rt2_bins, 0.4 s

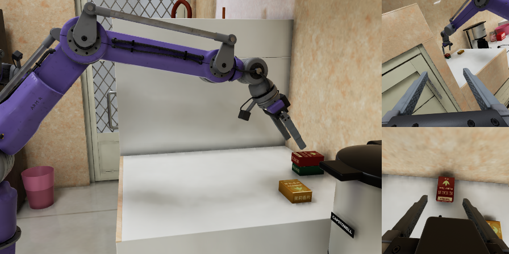R 540 -655 102, 40 -41 -82, -72 -70 0, 80. L 307 51 243, 30 -95 -11, -91 -25 -34, 80. Camera -371 -925 370, 80 55 -25, 56 -83 0

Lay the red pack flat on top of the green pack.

0 98 159 153 128 128 128 0 128 128 128 128 128 128 0
